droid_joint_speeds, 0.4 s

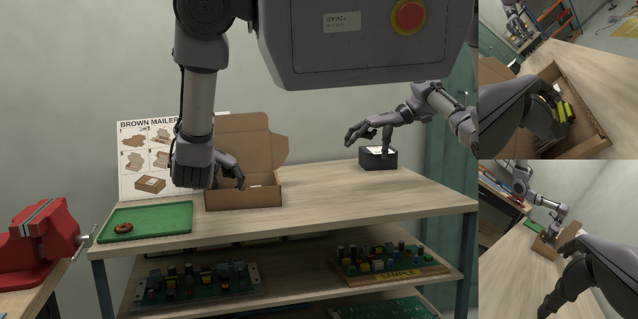R joints 11 23 106 83 -89 -60, 458 -192 998, 6 41 -91, 14 90 41, 96, tips 15 -12 123, 26 106 124, 5 106 126, -11 40 66, -27 38 60. L joints 17 12 92 51 -104 -78, 465 244 903, 0 0 -100, 0 100 0, 39, tips 15 -24 123, 23 -79 125, 5 -75 124, -11 -40 63, -27 -38 56. Torso joints 556. Base. Camera -587 179 1268, 97 2 -25, 0 -100 -8

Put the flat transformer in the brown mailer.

[-0.01, 0.01, 0.00, 0.01, 0.00, 0.00, 0.00, 0.000, 0.000, 0.000, 0.000, 0.000, 0.000, 0.000, 0.000, 0.000, 0.000, 0.000, 0.000, 0.000, 0.000, 0.000, -0.29, 0.73, 0.45, 0.72, 0.29, 0.54, 0.29, -0.001, 0.057, 0.004, 0.004, -0.033, 0.001, 0.000, -0.037, 0.004, 0.000, 0.000, 0.008, 0.000, 0.000, 0.008, 0.000, 0.000, 0.000, 0.000]
